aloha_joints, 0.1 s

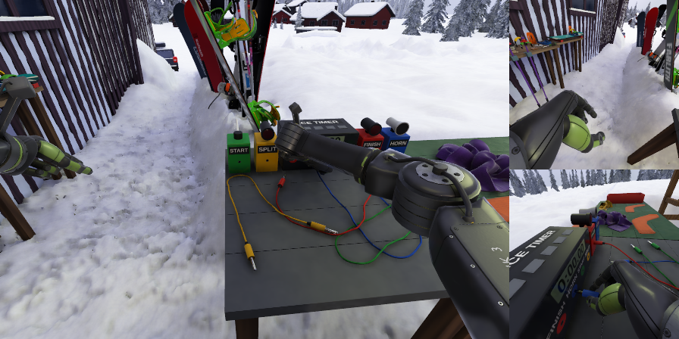R joints 93 17 -100 50 -133 85 -34, 731 -267 832, 62 -5 -78, -10 -99 -1, 1, tips 14 35 125, 16 58 126, 7 45 62, -10 43 55, -22 42 50. L joints 66 56 -36 105 49 -84 90, 588 310 949, 46 -46 -76, -71 -71 0, 17, tips 15 -24 124, 15 -69 126, 6 -43 75, -10 -40 66, -22 -39 60. Torso joints 229. Base. Camera 112 -9 1219, 84 -10 -54, -11 -99 0
[1.146, 0.970, -0.635, 1.828, 0.859, -1.459, 1.577, 0.18, 0.015, -0.024, 0.124, 0.015, -0.069, 0.126, 0.006, -0.043, 0.075, -0.010, -0.040, 0.066, -0.022, -0.039, 0.060, 1.625, 0.293, -1.743, 0.864, -2.319, 1.486, -0.590, 0.01, 0.014, 0.035, 0.125, 0.016, 0.058, 0.126, 0.007, 0.045, 0.062, -0.010, 0.043, 0.055, -0.022, 0.042, 0.050, 0.229, 0.000, 0.000, 0.000]

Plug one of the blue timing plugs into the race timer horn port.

[1.145, 0.970, -0.635, 1.828, 0.860, -1.459, 1.577, 0.18, 0.015, -0.024, 0.125, 0.015, -0.070, 0.125, 0.006, -0.044, 0.074, -0.010, -0.040, 0.066, -0.021, -0.039, 0.059, 1.625, 0.293, -1.743, 0.863, -2.319, 1.485, -0.591, 0.00, 0.019, 0.050, 0.120, 0.019, 0.042, 0.120, 0.006, 0.045, 0.062, -0.010, 0.044, 0.055, -0.022, 0.042, 0.050, 0.229, 0.000, 0.000, 0.000]
